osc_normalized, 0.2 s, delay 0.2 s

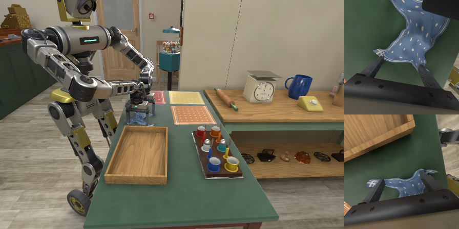R 350 36 13, 0 0 -100, -94 -34 0, 93. L 312 162 13, 0 -1 -100, -94 -34 0, 94. Base. Camera 909 -700 543, -38 80 -46, 89 45 4

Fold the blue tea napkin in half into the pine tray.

[0.049, 0.054, 0.000, 0.001, 0.000, 0.112, -0.69, -0.015, 0.027, 0.006, -0.016, -0.002, 0.112, -0.65, 0.000, 0.000, 0.000]
